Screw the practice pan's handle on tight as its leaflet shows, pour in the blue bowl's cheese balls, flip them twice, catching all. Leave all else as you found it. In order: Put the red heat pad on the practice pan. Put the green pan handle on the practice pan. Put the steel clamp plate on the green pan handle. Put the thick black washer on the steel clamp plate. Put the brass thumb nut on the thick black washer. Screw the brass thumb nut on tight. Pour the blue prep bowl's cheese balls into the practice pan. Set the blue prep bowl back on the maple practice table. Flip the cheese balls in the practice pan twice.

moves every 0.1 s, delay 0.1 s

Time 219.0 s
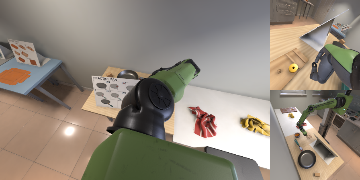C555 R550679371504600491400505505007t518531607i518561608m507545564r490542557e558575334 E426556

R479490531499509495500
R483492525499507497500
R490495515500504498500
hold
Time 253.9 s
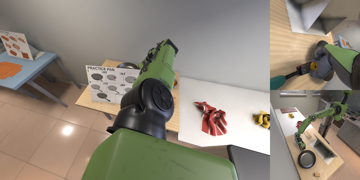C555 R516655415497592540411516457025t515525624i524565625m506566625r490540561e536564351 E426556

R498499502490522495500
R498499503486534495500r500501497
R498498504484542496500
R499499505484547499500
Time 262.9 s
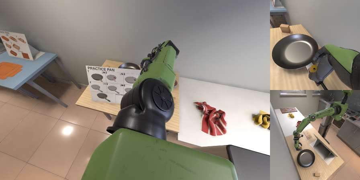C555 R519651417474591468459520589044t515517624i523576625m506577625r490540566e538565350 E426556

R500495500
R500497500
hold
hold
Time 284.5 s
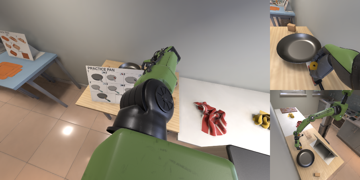C555 R521656415475594475448509585027t514524625i525567626m506567625r490543556e541571348 E426556

R500499500t500496500i500504500m500504500
Rt500492500i500510499m500509500r500499504
Rt500495500i499508499m500507500r500498506
Rr500497507
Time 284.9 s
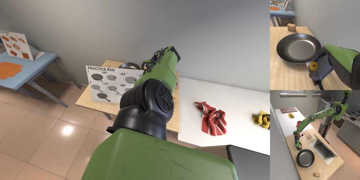C555 R521655416475594475448509585043t514518625i524576625m506576625r490541560e541571348 E426556

Rt501500500i499501500r500499505
Rm501500500r500500504
R499499499504491495500r500500503
R497499499509480488500
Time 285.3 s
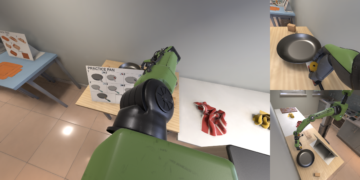C555 R521655416481595477441508580043t515518625i524576626m507576625r490540565e540570348 E426556

R495499498513468485500
R495500497516461485500
R497500497518456488500
R498500496518455491500
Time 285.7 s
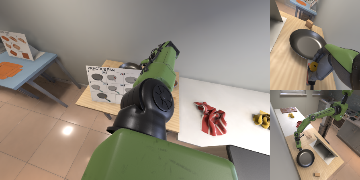C555 R521656415506600495411508546043t515518625i524576626m507576625r490540566e538565350 E426556

R500500495518455495500
R500500495519455497500
R501500496519459500500
R502500496517466503500
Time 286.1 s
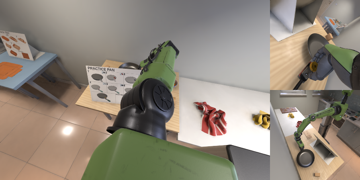C555 R521656415505596526401508487043t515518625i524576626m507576625r490540566e538566350 E426556

R502500497511479503500
R501500499505491501500
hold
R500500500500500500500
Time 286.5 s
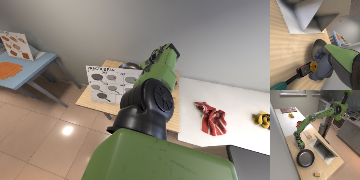C555 R521656415496593536405508469043t515518625i524576626m507576625r490540566e539568349 E426556

Rt500503500i500497500m500498501
Rt500506500i500495500m500496501
Ri500495500m500495500
R500500499t500505500i500495500m500494500
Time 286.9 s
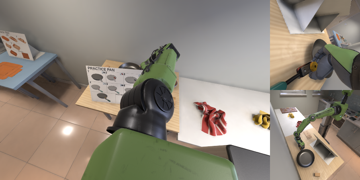C555 R521656415496593536405508469035t515522625i524572626m507572626r490540566e539568349 E426556

Rt500505500i500495500m500494500
Rt500505500i500495500m500494500
Rt500500499i500494500m500494500
Rt500502499i500499499m500498499
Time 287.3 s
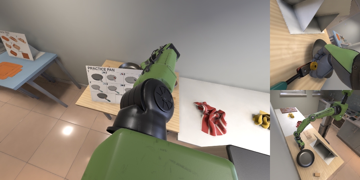C555 R521656415496593536405508469027t515525625i524567626m507567626r490540566e539568349 E426556

Rt500507498i500498499m500497498
Rt501513498i499497499m499496498r500500497
Rt501515497i499495499m499495498
Rt501513497m500494498r500500497
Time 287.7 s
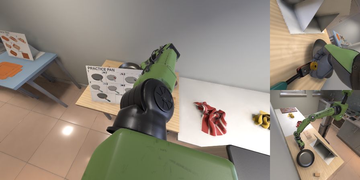C555 R521656415496593536405508469025t516526624i524567625m506567625r490540564e539568349 E426556

R500499500500501500500i499494499r500500497
R499499501495509499500
R498499501489519497500r500500497
R498499503484531497500
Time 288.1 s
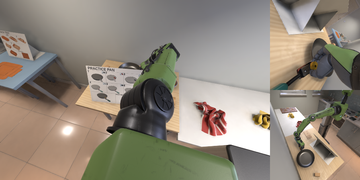C555 R521656415504596526401508486025t515527624i524567626m507567625r490540560e539567350 E426556

R499499504482540499500i499494498r500501497
R500499505481545502500
R502499504481546505500
R503499504481547509500r500501498
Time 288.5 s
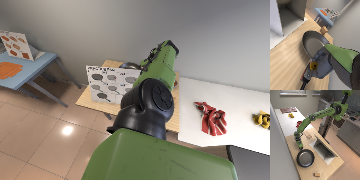C555 R521656415507600494411509545025t515527624i524567625m507566625r490541558e538565350 E426556

R505499504482546512500
R505500503484540514500
R505500502487533515500r500502499
R504500501492521511500
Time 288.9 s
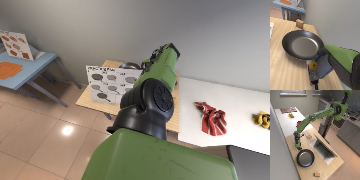C555 R522656416482596477442509581025t515527624i524567625m507566625r490542556e540569348 E426556

R502500500496509505500
hold
hold
Rt502510498m499495499
Rt501504499i500498499m500498499
